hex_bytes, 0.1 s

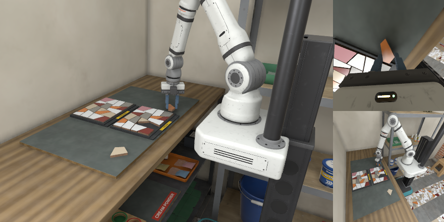R 45 527 1260, -1 100 0, 100 1 9, 35. Base. Camera 573, 1 40 92, 100 -4 0

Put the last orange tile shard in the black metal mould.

7257457B38008039F8BDA800800800
